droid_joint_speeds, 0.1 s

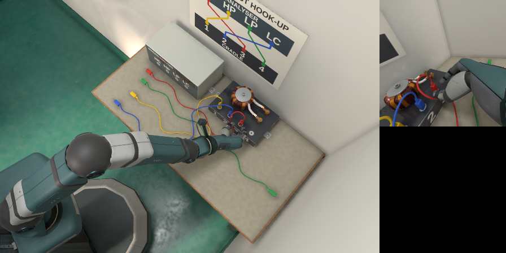R joints 11 46 101 -31 69, 761 -94 72, 72 44 -54, 52 -86 0, 13, tips 15 27 125, 15 66 126, 7 44 74. Torso joints 555. Camera 427 -319 1087, 18 30 -94, 84 -54 -2

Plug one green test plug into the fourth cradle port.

[0.03, -0.22, 0.25, -0.02, -0.01, 0.87, 0.000, 0.000, 0.000, 0.000, 0.000, 0.000, 0.000, 0.000, 0.000, 0.000]
